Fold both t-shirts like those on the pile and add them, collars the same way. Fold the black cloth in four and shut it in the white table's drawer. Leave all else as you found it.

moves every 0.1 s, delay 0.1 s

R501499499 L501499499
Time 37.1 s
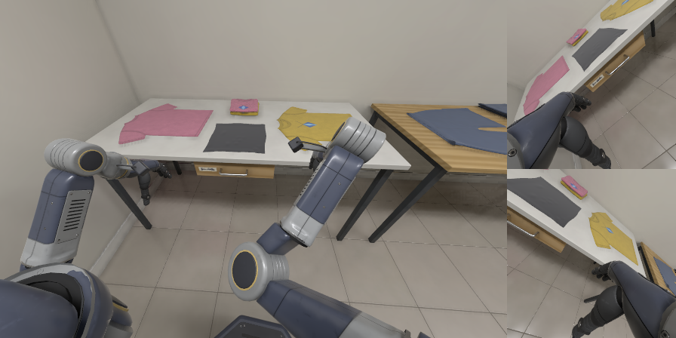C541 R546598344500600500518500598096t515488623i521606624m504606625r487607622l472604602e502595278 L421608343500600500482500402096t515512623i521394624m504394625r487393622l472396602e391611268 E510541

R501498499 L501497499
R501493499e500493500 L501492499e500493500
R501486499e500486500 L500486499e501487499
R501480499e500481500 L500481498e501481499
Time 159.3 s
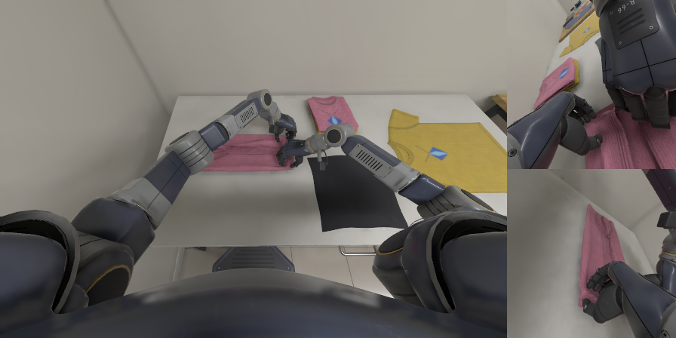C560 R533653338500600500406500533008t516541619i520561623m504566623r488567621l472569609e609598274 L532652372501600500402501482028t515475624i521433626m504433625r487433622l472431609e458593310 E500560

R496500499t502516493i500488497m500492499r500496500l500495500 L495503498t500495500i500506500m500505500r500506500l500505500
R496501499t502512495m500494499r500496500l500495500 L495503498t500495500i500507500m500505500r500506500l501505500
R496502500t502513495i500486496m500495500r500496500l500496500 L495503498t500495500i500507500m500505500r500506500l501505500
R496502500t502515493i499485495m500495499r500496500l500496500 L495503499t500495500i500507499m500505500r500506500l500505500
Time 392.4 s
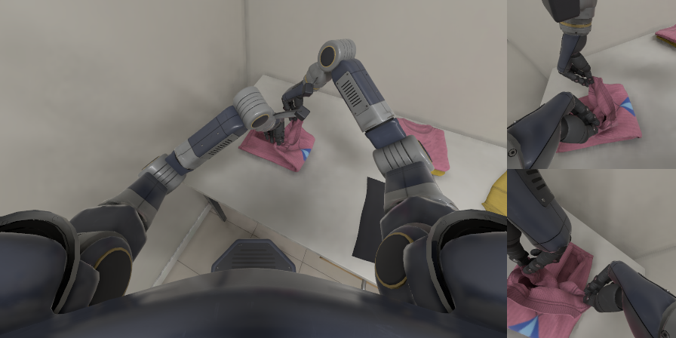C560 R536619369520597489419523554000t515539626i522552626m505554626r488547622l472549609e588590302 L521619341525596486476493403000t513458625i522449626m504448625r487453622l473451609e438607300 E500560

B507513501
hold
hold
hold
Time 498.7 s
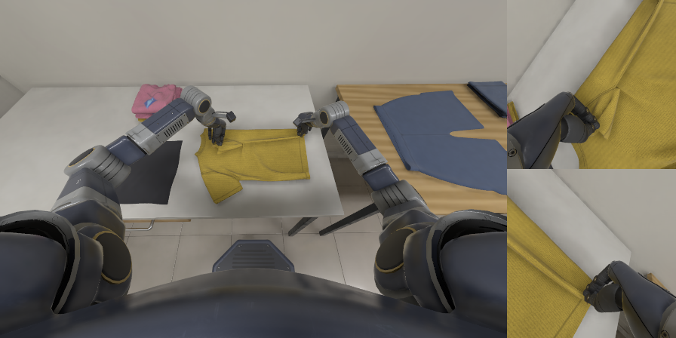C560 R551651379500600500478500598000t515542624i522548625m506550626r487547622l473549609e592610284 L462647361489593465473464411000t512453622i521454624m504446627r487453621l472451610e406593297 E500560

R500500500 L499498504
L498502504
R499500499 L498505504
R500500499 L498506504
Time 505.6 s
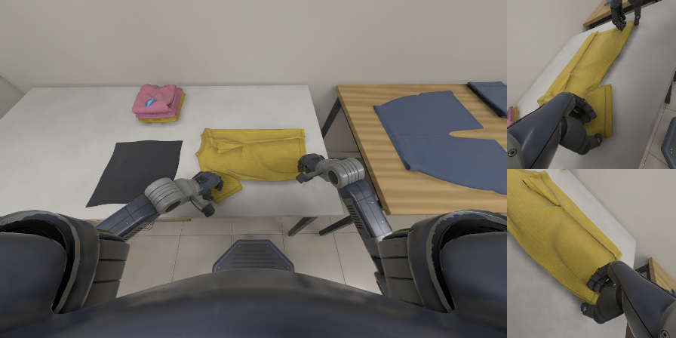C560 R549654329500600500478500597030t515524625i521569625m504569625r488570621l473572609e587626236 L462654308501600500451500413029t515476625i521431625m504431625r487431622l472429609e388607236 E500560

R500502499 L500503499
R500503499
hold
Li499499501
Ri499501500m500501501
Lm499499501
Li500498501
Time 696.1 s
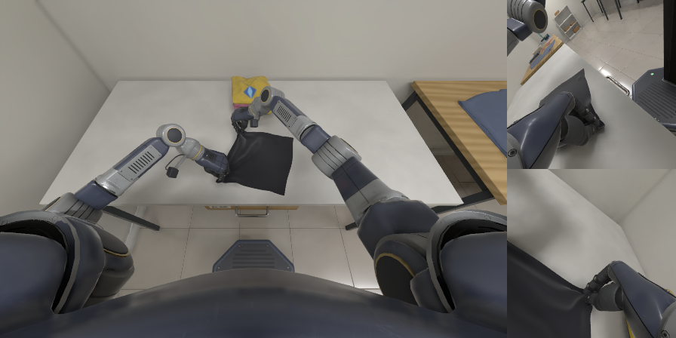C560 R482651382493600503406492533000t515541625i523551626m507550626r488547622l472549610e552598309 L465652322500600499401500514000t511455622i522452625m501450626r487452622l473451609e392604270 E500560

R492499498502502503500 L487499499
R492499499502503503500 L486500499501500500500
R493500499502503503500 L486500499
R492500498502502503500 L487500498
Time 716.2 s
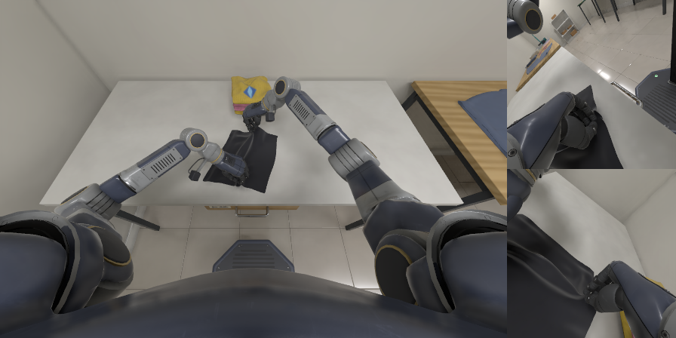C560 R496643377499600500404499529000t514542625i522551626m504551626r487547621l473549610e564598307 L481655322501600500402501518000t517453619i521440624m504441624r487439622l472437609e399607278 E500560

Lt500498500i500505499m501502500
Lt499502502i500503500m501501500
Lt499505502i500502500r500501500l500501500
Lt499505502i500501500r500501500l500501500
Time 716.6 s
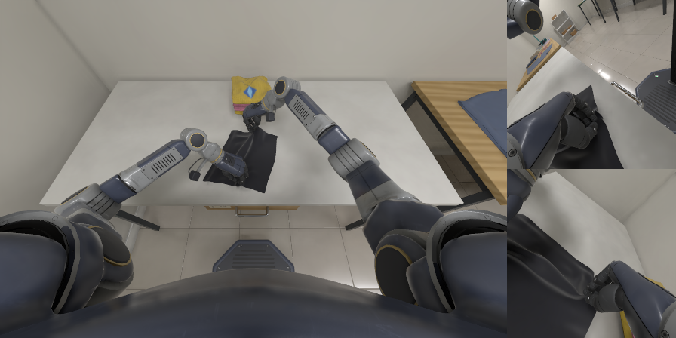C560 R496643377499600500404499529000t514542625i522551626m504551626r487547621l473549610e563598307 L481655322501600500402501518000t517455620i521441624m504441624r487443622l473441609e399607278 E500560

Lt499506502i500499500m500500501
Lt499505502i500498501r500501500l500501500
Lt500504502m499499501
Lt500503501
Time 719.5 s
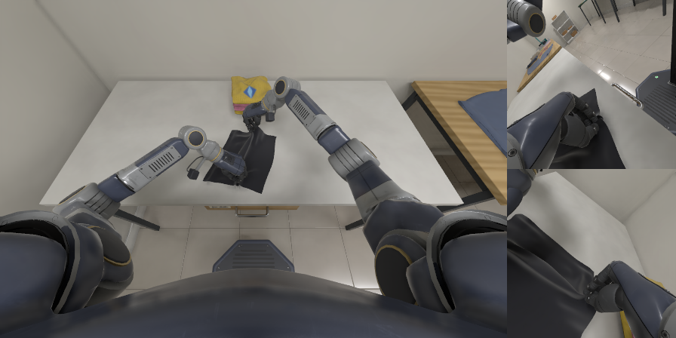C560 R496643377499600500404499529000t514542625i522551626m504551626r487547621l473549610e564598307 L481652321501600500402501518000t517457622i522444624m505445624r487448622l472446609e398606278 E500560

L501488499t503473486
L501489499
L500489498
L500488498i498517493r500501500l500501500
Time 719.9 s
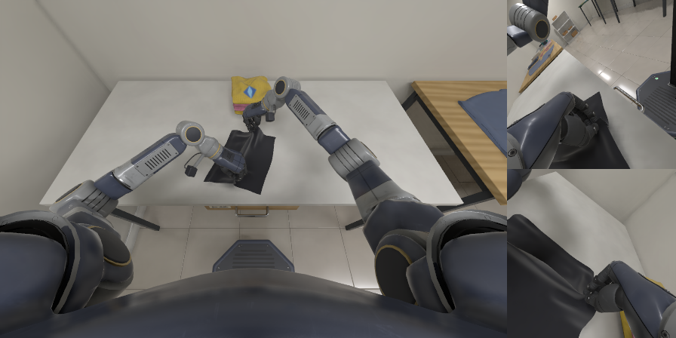C560 R496643377499600500404499529000t514542625i522551626m504551626r487547621l473549610e564598307 L481647321501600500402501518000t517456622i522444625m505445624r487448622l472446609e398604279 E500560

L500489498t503473485m500509496
L501493498
hold
Li499518492
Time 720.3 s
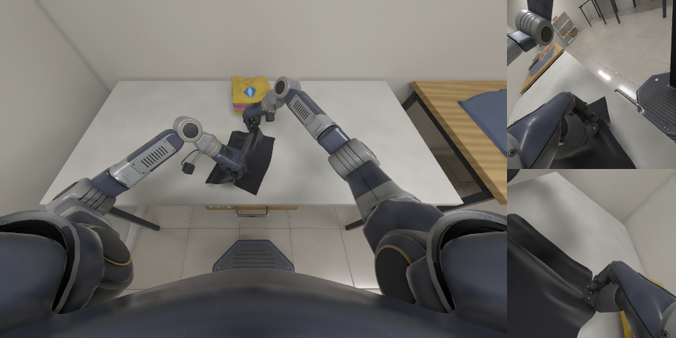C560 R496643377499600500404499529000t514542625i522551626m504551626r487547621l473549610e564598307 L481643321501600500402501518000t516456622i521444625m504446624r487449622l472447609e397603280 E500560

L500500499
hold
hold
Lr500501500l500501500
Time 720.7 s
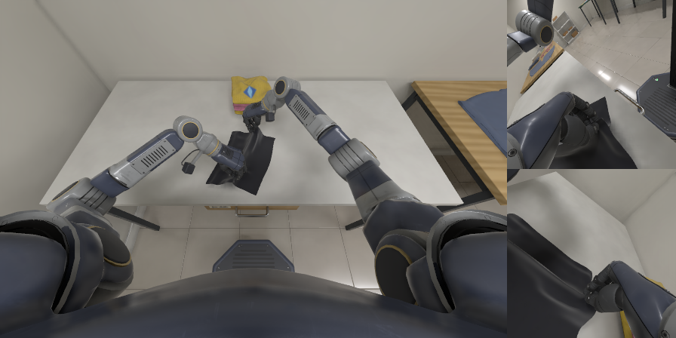C560 R496643377499600500404499529000t514542625i522551626m504551626r487547621l473549610e564598307 L481643321501600500402501518000t518456622i524444625m504447624r487450622l472448609e397603280 E500560

Lt502473485
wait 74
R498494499500499500500 L501494498
R496489499500498500500 L502489498500499500500e498493505
R495487499500497500500 L502488497500498500500
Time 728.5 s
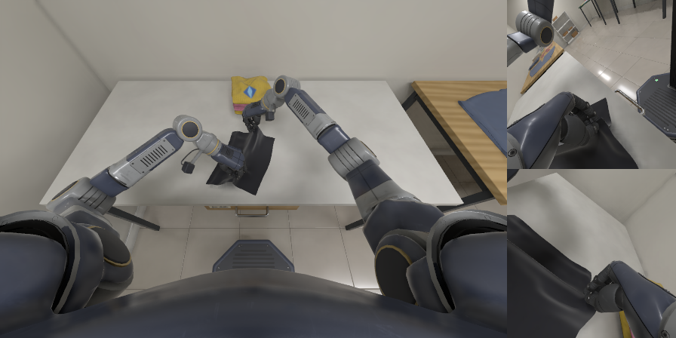C560 R496642377499600500404499528000t514542625i522551626m504551626r487547621l473549610e563598308 L481642320501600500402501518000t518456622i524444625m504447624r487450622l472448609e397603280 E500560

R495487499500497501500 L501488497500498500500
R495487499500498501500 L501487497500498500500
R495488499500498500500 L502487497500498501500
R495488499501497500500 L502488497500498501500
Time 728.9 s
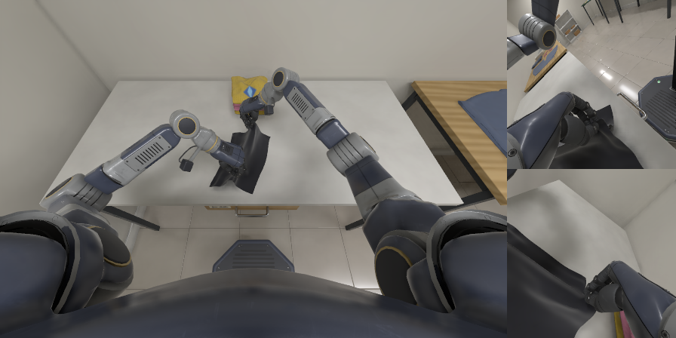C560 R493636377498600500403498524000t514542625i522551626m504551626r487547621l473549610e562595309 L482636320501600500401501515000t518455622i524444625m504448624r487450622l472448609e396600281 E500560

R495487499501497501500 L502488497500498500500
R495487499500497501500 L502488497500498500500
R495487499 L502488497500498500500
R495487499500498500500 L502487497500498500500
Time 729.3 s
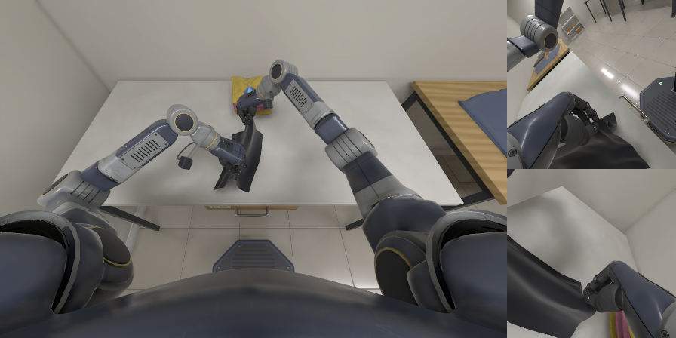C560 R491631377497600500402497520000t514542625i522551626m504551626r487547621l473549610e560592311 L482631319500600500401500512000t518455622i524444625m504448624r487450622l472448609e395599283 E500560

R494488499501497501500 L502487497500498500500
R495488499501497501500 L501488497500498500500
R495487499500497501500 L501488497500498500500
R495487499 L502488498500498500500
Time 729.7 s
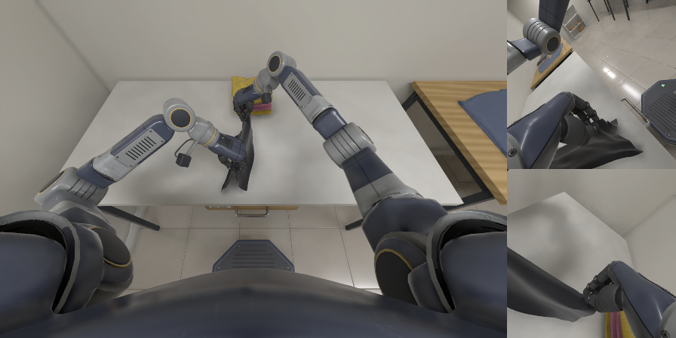C560 R488625377496600500401496515000t514542625i522551626m504551626r487547621l473549610e557589313 L483625318501600500400501508000t518456622i524444625m504448624r487450622l472448609e395596284 E500560

R495488499500498500500 L502488497500498501500e499491506
R495487499501497500500 L502488497500498501500e498490506
R495487499501497501500 L502487497500498500500
R495487499500498501500 L502487497499498500500
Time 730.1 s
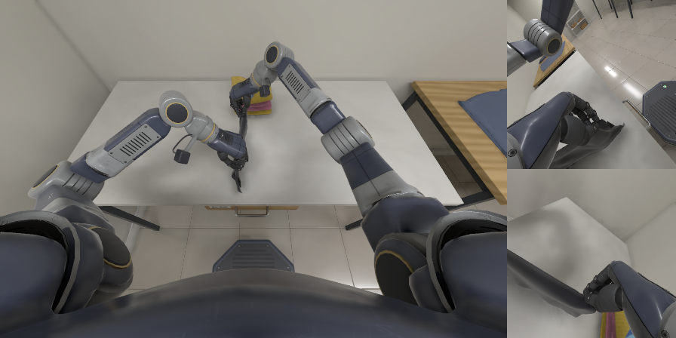C560 R485620377496600501401496512000t514542624i522551626m504551626r487547621l473549610e556586314 L483621318500600500400500506000t518456622i524444625m504448624r487450622l472448609e394593286 E500560

R495488499500498500500 L502489497500498500500
R498493499500498500500 L502493497500499500500
R500497500
hold
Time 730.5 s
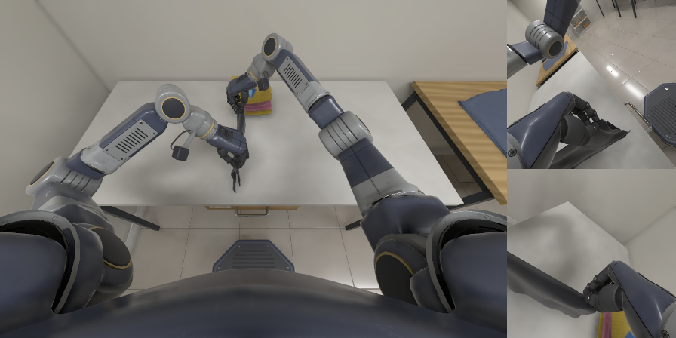C560 R484617377495600500401495509000t514542624i522551626m504551626r487547621l473549610e553583315 L484617317500600500400500503000t518456622i524444625m504448624r487450622l472448609e394591287 E500560

hold
hold
hold
hold
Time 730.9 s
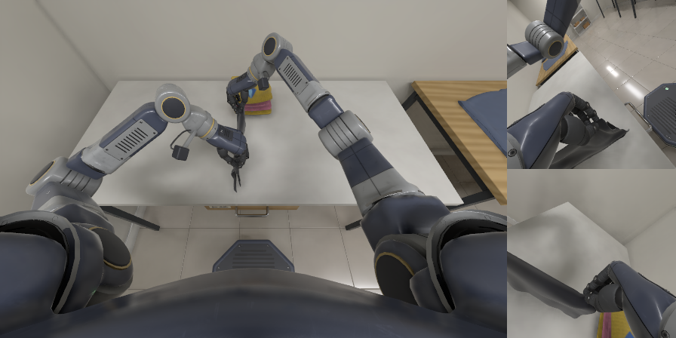C560 R484617377495600500401495509000t514542624i522551626m504551626r487547621l473549610e553583315 L484617317500600500400500503000t518456622i524444625m504448624r487450622l472448609e394591287 E500560

hold
hold
hold
hold
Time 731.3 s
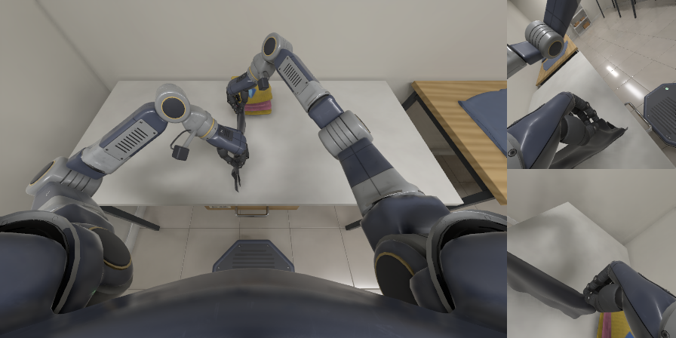C560 R483617377495600500401495509000t514542624i522551626m504551626r487547621l473549610e553583315 L484617317500600500400500503000t518456622i524444625m504448624r487450622l472448609e394591287 E500560

hold
hold
hold
hold
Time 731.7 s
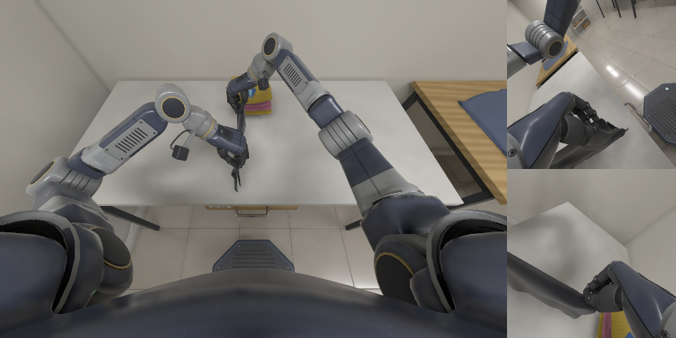C560 R484617377495600500401495509000t514542624i522551626m504551626r487547621l473549610e553583315 L484617317500600500400500503000t518456622i524444625m504448624r487450622l472448609e394591287 E500560

hold
hold
hold
hold
hold
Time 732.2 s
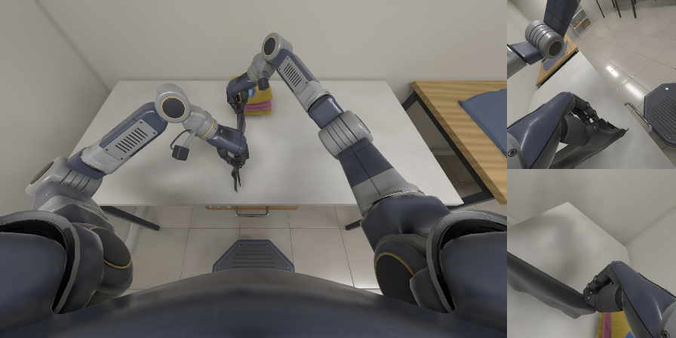C560 R484617377495600500401495509000t514542624i522551626m504551626r487547621l473549610e553583315 L484617317500600500400500503000t518456622i524444625m504448624r487450622l472448609e394591287 E500560

hold
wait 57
R515500499 L514500498
R529500498e521504497 L527500498
R535500499501500501500e525505496 L533499498
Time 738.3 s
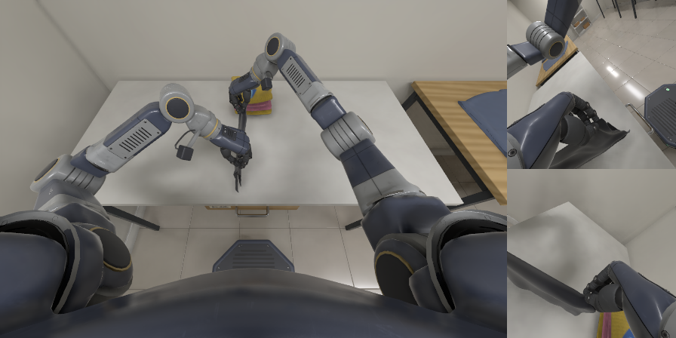C560 R489617377495600500401495509000t514542624i522551626m504551626r487547621l473549610e558584314 L490617317500600500400500503000t518456622i524444625m504447624r487450622l472448609e398591291 E500560

R535499499 L534499498500499500500
R534499498 L533500498
R533499498 L532499498e523495519
R532500498 L532499498e524492519
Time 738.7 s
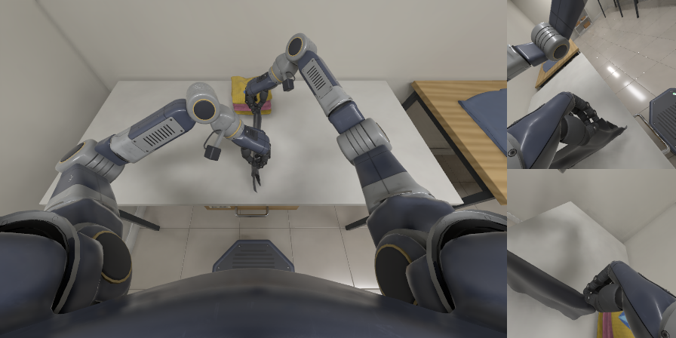C560 R501616377494600501401494509000t514542624i522551626m504551626r487547621l473549610e565586313 L502617317500600499400500503000t518456622i524444625m504447624r487450622l472448609e405589298 E500560

R533500498 L532500498
R533499498500500501500 L532500499501499500500
R533499498 L532499499
R532499498 L532499498
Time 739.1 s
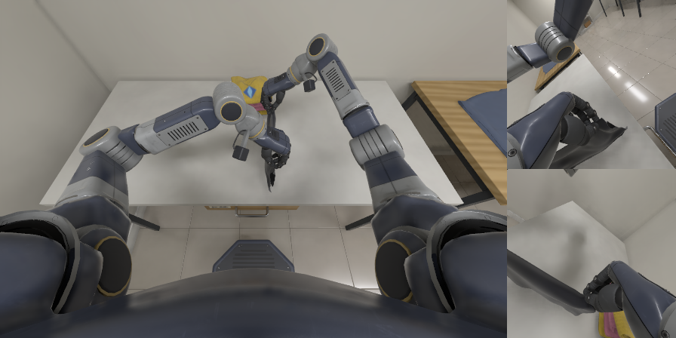C560 R517616377493600501401493509000t514542624i522551626m504551626r487547621l473549610e574589309 L517616317499600500400499502000t518456622i524444625m504447624r487450622l472448609e419586307 E500560

R532499498500499500500 L532499498
R532499498 L532499499e528493511
R529500498 L528500499500499499500e524495508
R513503498501500500500 L512504498e509501502
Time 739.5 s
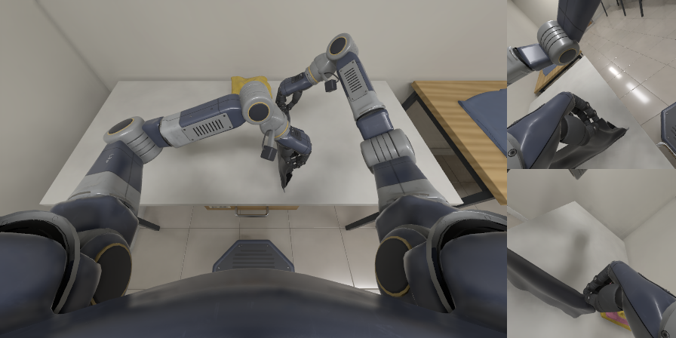C560 R529616376493600501401493509000t514542624i522551626m504551626r487547621l473549610e579589307 L529616317499600500400499502000t517456622i524444625m504447624r487450622l472448609e428584311 E500560

R495507498 L494507499
R485509499 L485509499501500498500
R483509499 L484509499
R484508499e494500503 L485509499500500499500
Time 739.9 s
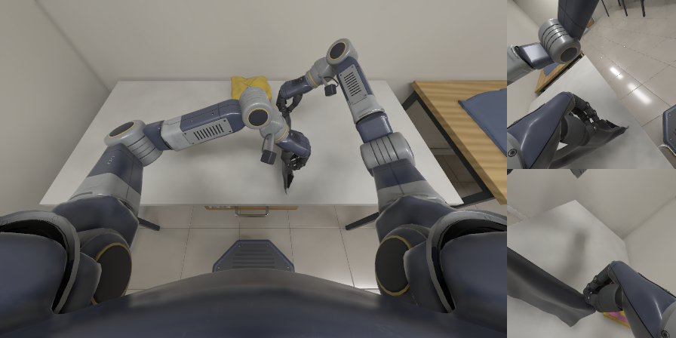C560 R528620376493600501401493509000t514542624i522551626m504551626r487547621l473549610e579591306 L527619317501600500400501501000t517456622i524444625m504447624r487450622l472448609e427586311 E500560

R486508499 L486509499500500499500
R487509499 L486509498500500499500
R486509499 L485509498500500499500
R485510498 L485510499500500498500
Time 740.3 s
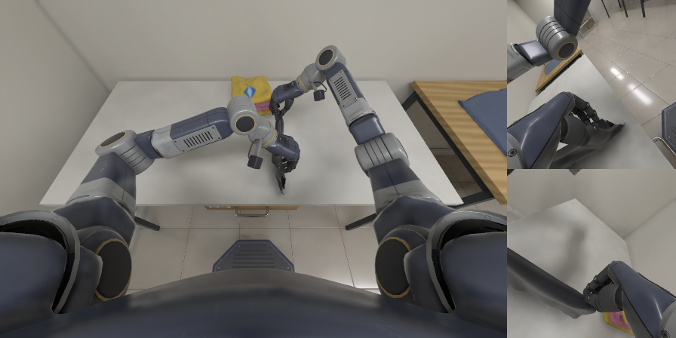C560 R521624376493600501401493509000t514542624i522551626m504551626r487547621l473549610e577592307 L521624317503600500400503501000t517456622i524444625m504447624r487450622l472448609e421590307 E500560

R485511499500500499500 L485512499500500498500
R486512499500500498500 L486512499500500498500
R487512499500500498500 L486512499500500498500e486509487
R486512499500500498500 L486513498500500498500e486508486
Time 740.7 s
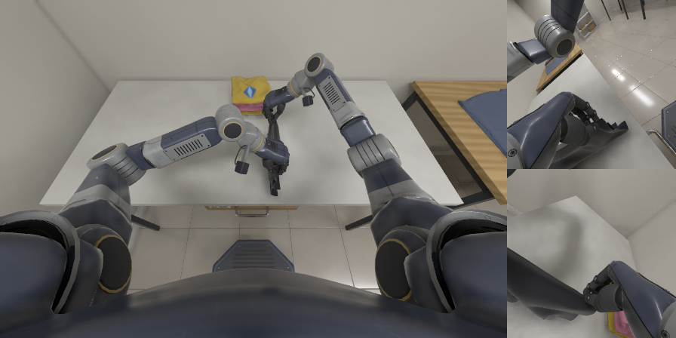C560 R515630376495600501400495509000t514542624i522551626m504551626r487547621l473549610e572594307 L514630317507600500400507501000t517456622i524444625m504447624r487450622l472448609e413597299 E500560

R486512499500500498500 L486512498500500498500
R486512499500500498500 L486512499500500498500
R487511499500500498500 L486512499500500498500
R486511499500500498500 L487512499500500498500
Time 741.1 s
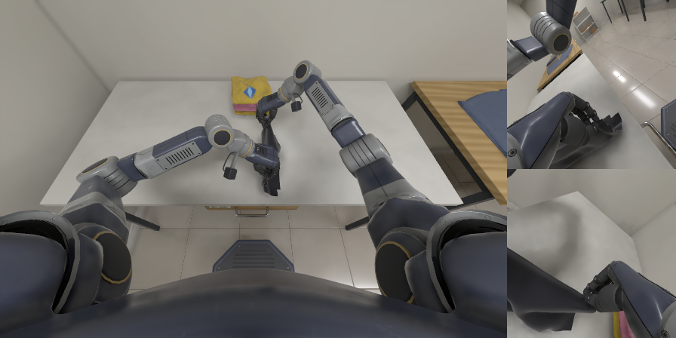C560 R509635376498600500400498509000t514542624i522551626m504551626r487547621l473549610e569594308 L509635317509600500400509501000t517456622i524444625m504447624r487450622l472448609e408600294 E500560

R486512499501500498500 L487512499500500498500
R487512499501500498500 L486513499500500498500
R487512499500500498500 L486513499499500498500
R486512499500500498500 L486512498499500498500
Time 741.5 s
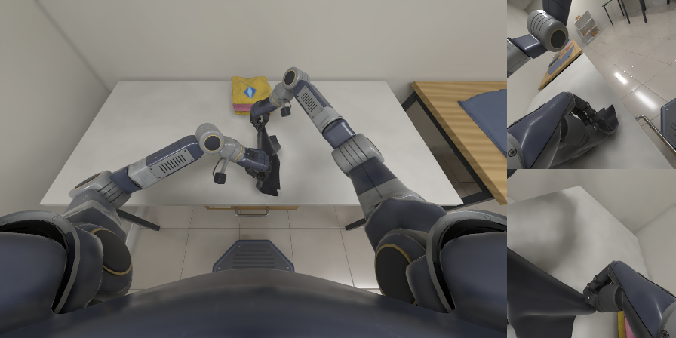C560 R503641376502600500400502509000t514542624i522551626m504551626r487547621l473549610e563595309 L503641317513599500401513501000t517456622i524444625m504448624r487450622l472448609e403606284 E500560

R486511499500500498500 L486512499500500498500
R487511499 L487512499500500498500
R487511499500500498500 L487511499500500498500e493505485
R487510499 L487510498500500497500e493504486
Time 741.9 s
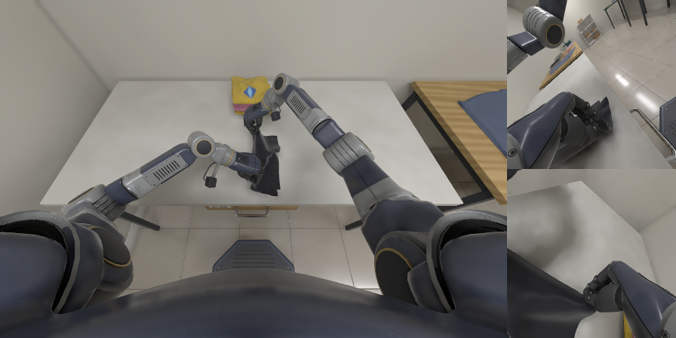C560 R498646376504600500400504509000t514542624i522551626m504551626r487547621l473549610e559595310 L498646317517599500401517501000t517456622i524444625m504448624r487450622l472448609e401609278 E500560

R487507499501500499500 L487508499500500497500
R488505499501500498500 L487507499500500498500
R488506499 L487506499500500498500
R487506499500500499500 L487506499500500497500
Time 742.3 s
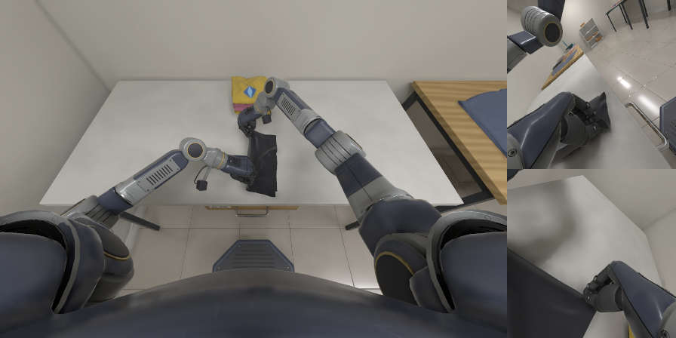C560 R492649376507600500401507509000t514542624i522551626m504551626r487547621l473549610e554594311 L492649317521598500402521501000t517456622i524444625m504448624r487450622l472448609e398610271 E500560

R487506499500500499500 L487507499500500497500
R488506499500500498500 L487507499500500498500
R489505499 L489506499500500498500
R493503499 L493504499
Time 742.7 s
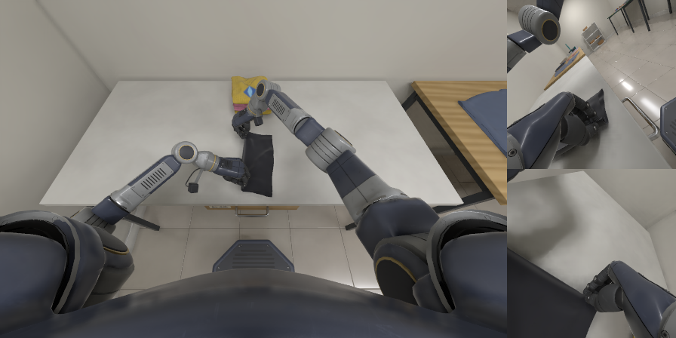C560 R486652376510600499401510509000t514543624i522551626m504551626r487547621l473549610e547593311 L486652317525597500403525501000t517455622i524444625m504448624r487450622l472448609e397613265 E500560

hold
Lt502473485
hold
Lt502473486i495517493
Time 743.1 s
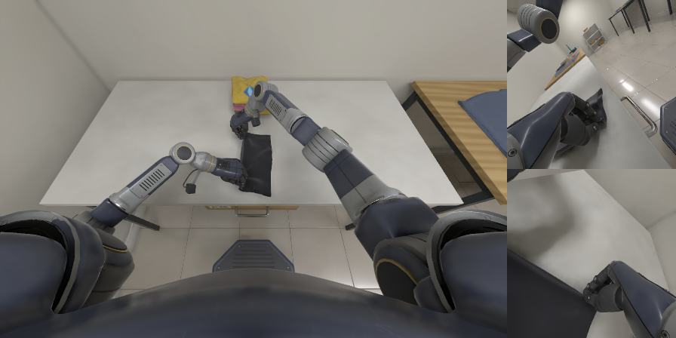C560 R485653376510600500401510509000t514543624i522551626m504551626r487547621l473549610e545592311 L485653317526597500403526501000t517455622i524444625m504448624r487450622l472448609e396613263 E500560

Rt504523489i498489495m501496496r499506501l499505500 Lt501484492i496510496m500500499r500494501l499495501
Rt502499498i499507500m500511500r500513501l498514501 Lt499506500i498496499m500489501r500489500l499487501
R501498499t501480500i500519499m500518499r499522501l498522501 Lt499522502i500487500m500487501r500477501l500481500
Rt501477501i499518500r500517500l500519500 Lt499525502i499485500m500482501r500483500l501484500
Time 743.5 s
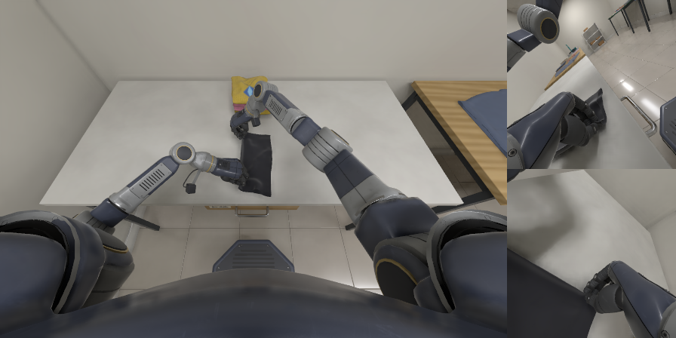C560 R485653376510600500401510509005t515540623i522558626m504561626r487560622l471562611e545592311 L485653317525597500403525501007t515461622i521438625m504439624r487438622l471436610e397613263 E500560

R501499498t500480501i499516499m500512500r501509499l501508499 L501499499t500520502m500487501
Rt500493500i499506500m500505500r501506499l502505499 Lt500508501i500496501m500494501l501495500
Rl501503499 Lt500501500i501500500
Ri500499500 Lt500499500i500501500m500501500
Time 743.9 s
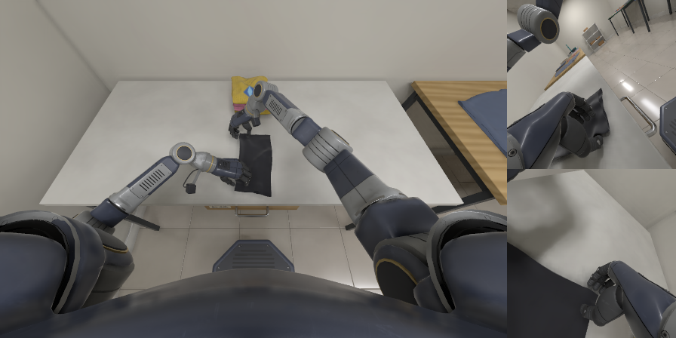C560 R485653376510600500401510509037t515521624i521573625m504572625r488571622l472572610e545592311 L485653317525597500403525501037t515480624i521427626m504427626r487428622l473426610e397613263 E500560

L500499499
hold
hold
R501498499 L501499499
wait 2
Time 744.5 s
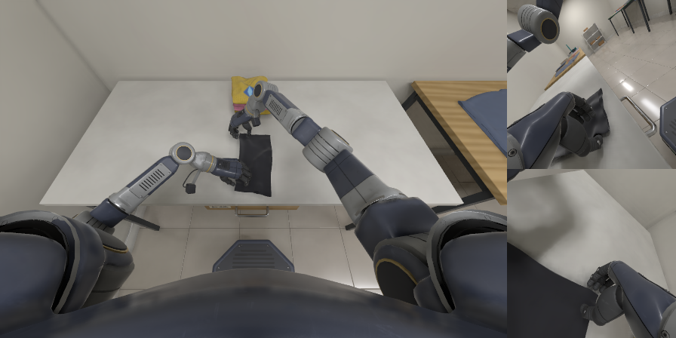C560 R485653376510600500401510509036t515521624i521572625m504572625r488573622l473574609e545592311 L485653317525597500403525501036t515479624i521428625m504428625r487428622l473425610e396613263 E500560

L500498499
R501498498
hold
R501498498 L501498499
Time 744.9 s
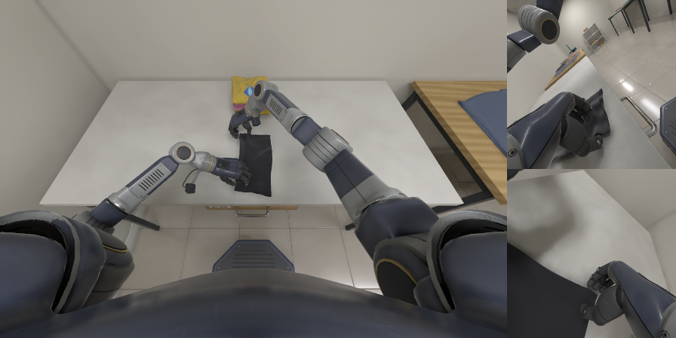C560 R485653376510600500401510509036t515521624i521572625m504572625r488573622l473574609e545592311 L485652317525597500403525501036t515479624i521428625m504428625r487428622l473425610e396613263 E500560

R501493499 L501493499
R501487499500501502500 L500488499
R501485498500502503500e511498501 L499486499
R502486498500502503500 L499486499
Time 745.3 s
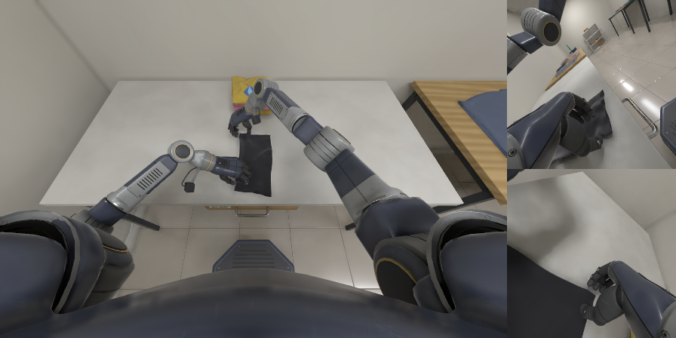C560 R485649376508600500401508510036t515521624i521572625m504572625r488573622l473574609e548592312 L485649317525597500403525501036t515479624i521428625m504428625r487428622l473425610e395612263 E500560

R502485499501502503500 L499486499
R503485498500503503500 L498486499e495493504
R514486494500505503500 L494486498500498500500e493492500
R525486489501507504500 L490487497499495501500
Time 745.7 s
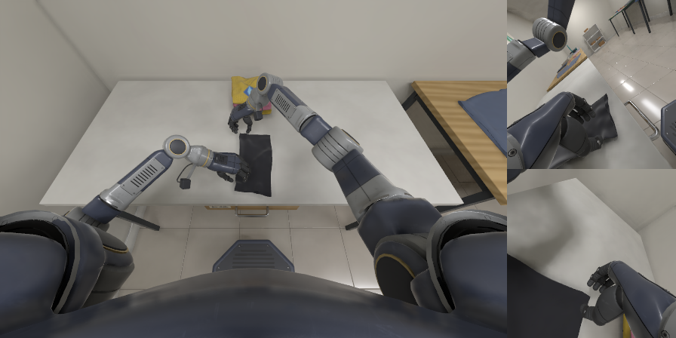C560 R486644376504600500401504513036t515521624i521572625m504572625r488573622l473574609e552592312 L484644317525597500403525501036t515479624i521428625m504428625r487428622l473425610e394610264 E500560

R532486486501508504500 L487488497499494502500
R532486485501508504500 L487489497500494502500
R531487486501508503500 L487489498500494502500
R531487487501508503500 L487489498500494502500
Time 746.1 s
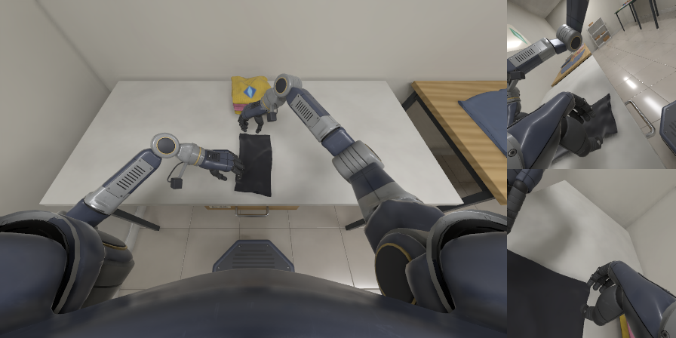C560 R497637371498600502403498524036t515521624i521572625m504572625r488573622l473574609e568600305 L478638316523597501403523493036t515479624i521428625m504428625r487428622l473425610e390607260 E500560

R531487487501508503500 L486488498500494502500
R531486487501508504500e524510480 L486488498500495502500
R531486487501508504500e523508480 L487488498499495502500
R531487487501508503500 L487488497499494502500
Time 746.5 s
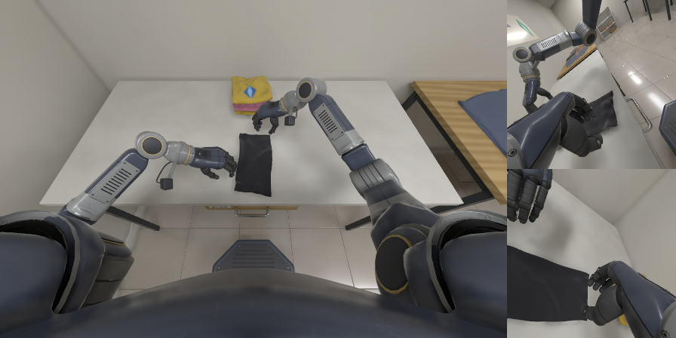C560 R511632366493600504407492536036t515521624i521572625m504572625r488573622l473574609e580606296 L472634316520598503403521484036t515479624i521428625m504428625r487428622l473425610e387605256 E500560

R530487487500508503500 L487489497500494502500
R528487488500508503500 L487490498500494502500
R518492492500505502500 L492493498
L498497499
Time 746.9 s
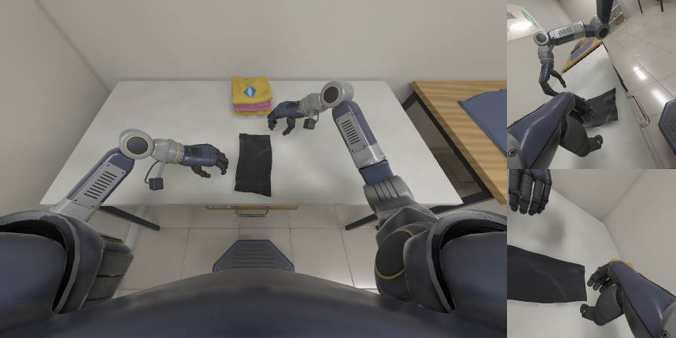C560 R524626361489599507413487548036t515521624i521572625m504572625r488573622l473574609e588611287 L466629315517598504405518475036t515479624i521428625m504428625r487428622l473425610e384602252 E500560

hold
hold
hold
hold
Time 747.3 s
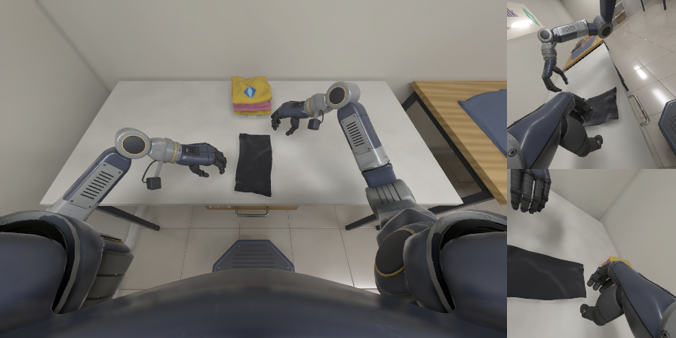C560 R525626361488599507414487549036t515521624i521572625m504572625r488573622l473574609e588611286 L465628315517598504405517474036t515479624i521428625m504428625r487428622l473425610e384602251 E500560

hold
L500500498
hold
hold
